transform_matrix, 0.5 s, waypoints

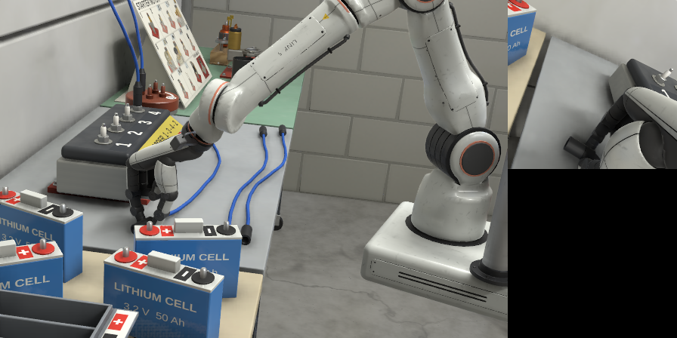R 584 334 21, 1 6 -100, 100 -9 1, 3, tips 22 49 176, 22 85 178, 9 62 96, -14 57 86, -30 58 77. Base. Camera -114 1384 592, 39 -86 -34, -89 -44 9
matrix: 0.087 0.996 0.010 0.584 0.995 -0.087 0.056 0.334 0.056 0.005 -0.998 0.021; gripper: 0.003; thumb: 0.022 0.049 0.176; index: 0.022 0.085 0.178; middle: 0.009 0.062 0.096; ring: -0.014 0.057 0.086; little: -0.030 0.058 0.077
base: 0.000 0.000 0.000

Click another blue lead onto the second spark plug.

matrix: 0.040 0.999 0.015 0.598 0.994 -0.039 -0.101 0.329 -0.101 0.019 -0.995 0.100; gripper: 0.000; thumb: 0.026 0.084 0.161; index: 0.029 0.049 0.162; middle: 0.009 0.063 0.090; ring: -0.015 0.059 0.080; little: -0.030 0.059 0.073
